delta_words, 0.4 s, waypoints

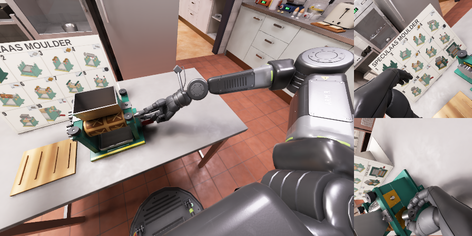R -107 356 278, -89 4 -46, -14 92 36, 17, tips 15 30 124, 24 63 125, 6 60 125, -10 43 56, -22 41 51. L -485 252 192, 1 100 0, 23 0 -97, 96, tips 15 11 123, 21 -105 124, 4 -105 125, -13 -106 121, -28 -103 103. Base. Camera 1264, 5 80 60, 100 -6 0

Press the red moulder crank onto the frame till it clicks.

R right 1 away 1 tipnear 3 ccw 1 tipright 2 close 15t502517495i498491497m500495498r500500500l501499501 L right 0t500500500i500500500m500500500r500500500l500499499 B500500500
